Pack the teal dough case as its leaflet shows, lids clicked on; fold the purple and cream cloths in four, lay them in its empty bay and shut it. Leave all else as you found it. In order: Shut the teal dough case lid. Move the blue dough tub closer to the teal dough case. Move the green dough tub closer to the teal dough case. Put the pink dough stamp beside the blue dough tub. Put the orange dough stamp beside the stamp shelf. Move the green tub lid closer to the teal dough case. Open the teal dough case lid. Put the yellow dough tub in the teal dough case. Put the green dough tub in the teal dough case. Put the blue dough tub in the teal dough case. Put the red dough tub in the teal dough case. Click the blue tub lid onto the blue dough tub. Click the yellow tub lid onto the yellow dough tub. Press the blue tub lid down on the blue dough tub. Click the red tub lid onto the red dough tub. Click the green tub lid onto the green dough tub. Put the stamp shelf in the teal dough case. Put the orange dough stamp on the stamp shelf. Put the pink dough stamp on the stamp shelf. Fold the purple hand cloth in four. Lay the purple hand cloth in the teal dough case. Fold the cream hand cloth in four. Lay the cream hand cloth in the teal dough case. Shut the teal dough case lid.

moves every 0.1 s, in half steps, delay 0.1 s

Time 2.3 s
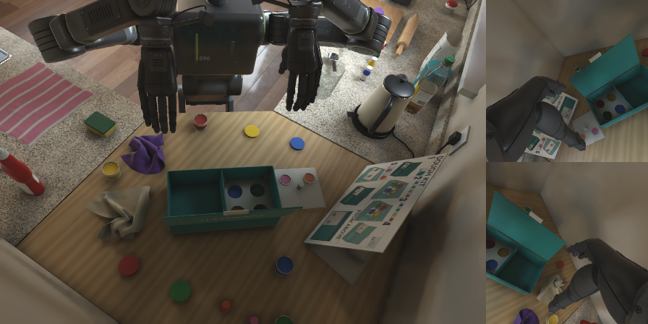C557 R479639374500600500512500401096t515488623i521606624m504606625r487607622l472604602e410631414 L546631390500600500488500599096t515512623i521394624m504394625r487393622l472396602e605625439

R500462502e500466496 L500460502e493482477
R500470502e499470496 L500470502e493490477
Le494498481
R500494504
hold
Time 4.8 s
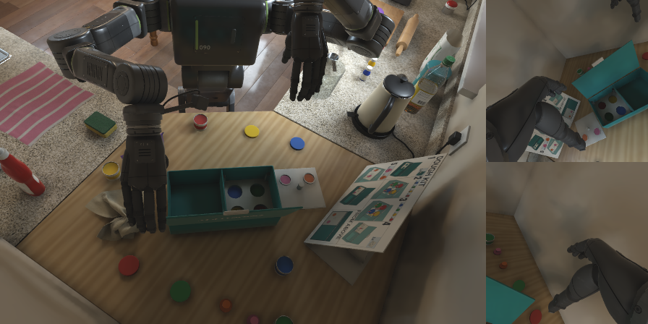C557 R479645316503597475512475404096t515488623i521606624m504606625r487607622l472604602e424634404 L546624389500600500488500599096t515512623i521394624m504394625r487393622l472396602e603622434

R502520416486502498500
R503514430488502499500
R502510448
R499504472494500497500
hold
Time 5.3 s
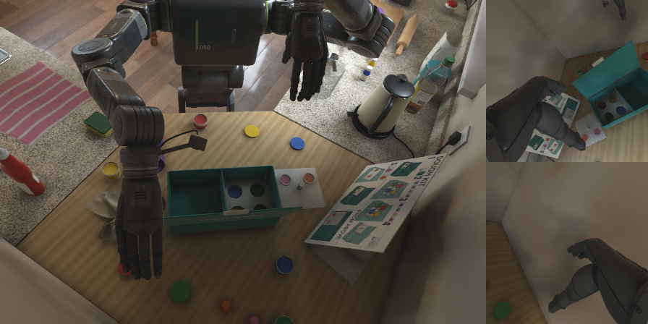C557 R480649297503594467512467406096t515488623i521606624m504606625r487607622l472604602e437636401 L546624389500600500488500599096t515512623i521394624m504394625r487393622l472396602e603622434

R498498502498500500500
hold
R500498504
hold
R507496505500500496500
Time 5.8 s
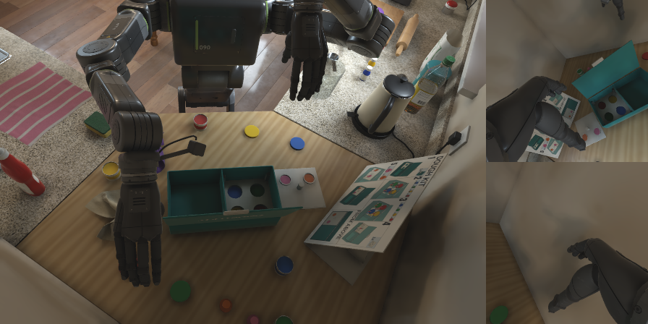C557 R480650295504594466511466407096t515488623i521606624m504606625r487607622l472604602e438637400 L546624389500600500488500599096t515512623i521394624m504394625r487393622l472396602e603622434

R516496504499500488500
R530494504501500478500
R540494505500498468500e504502497
R552490506503498460500e506498501
R562486508504500450500e506500499
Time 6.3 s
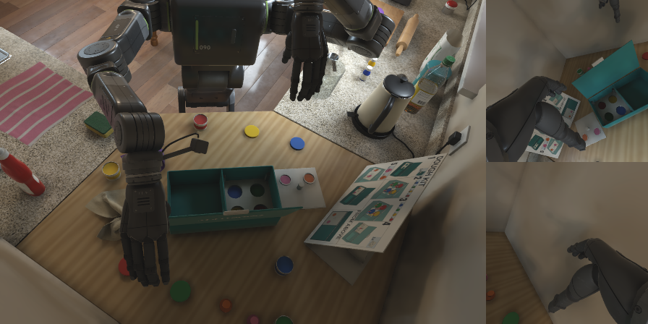C557 R485649295515593467508465407096t515488623i521606624m504606625r487607622l472604602e439637400 L546624389500600500488500599096t515512623i521394624m504394625r487393622l472396602e603622434

R573476509505502440500e510502497
R579472510509502431500e510506497
R583464512514502421500e515506496
R581454514519502414500e514508498
R577444513524504404500e514508498
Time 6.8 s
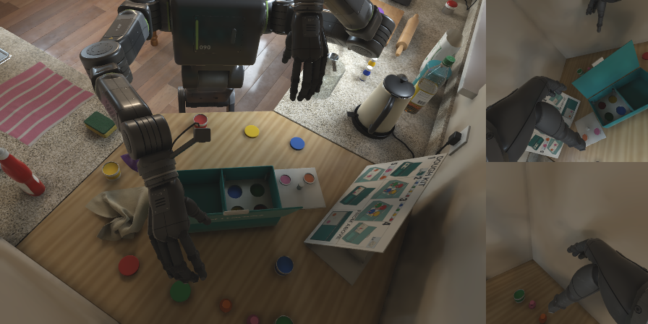C557 R504644297558576471490471405096t515488623i521606624m504606625r487607622l472604602e440637400 L546624389500600500488500599096t515512623i521394624m504394625r487393622l472396602e603622434

R569434513527504397500e512508497
R559426511534506389500e512508497
R543422507540506384500e512510497
R526418501547506379500e514510498
R505422493552506375500e514510498
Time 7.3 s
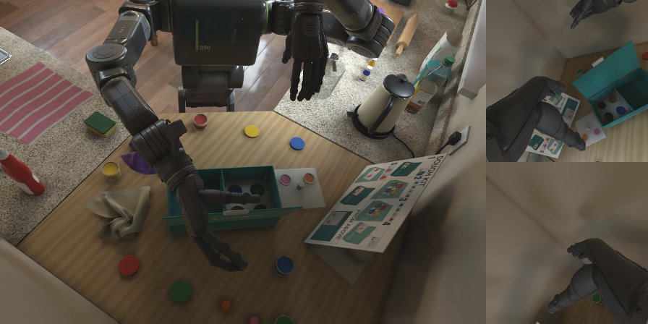C557 R521626299597512479478511403096t515488623i521606624m504606625r487607622l472604602e443639400 L546624389500600500488500599096t515512623i521394624m504394625r487393622l472396602e603622434

R486432484554506370500e517512496
R467446476559506366500
R450464468563506363500
R440476466563506361500
R439482472561504362500
